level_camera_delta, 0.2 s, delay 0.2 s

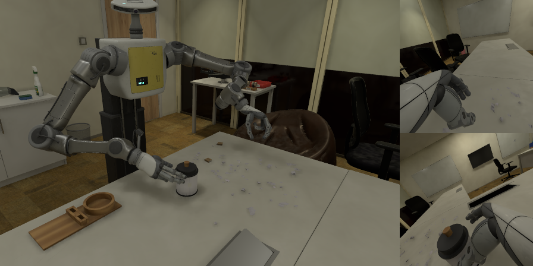R -80 513 885, 79 49 37, 43 0 -90, 104, tips 9 -10 133, 26 113 135, 7 113 135, -11 43 71. L 269 442 1085, 5 90 -44, -100 8 4, 38, tips 14 -23 134, 26 -78 135, 7 -78 135, -11 -44 71. Base. Camera 1365, 1 37 93, 100 -2 0

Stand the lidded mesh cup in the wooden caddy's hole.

R531539515t500500500i500500500m500500500r500500500 L500500500500500500501t500500500i500501500m500499500r500500500 B500500500
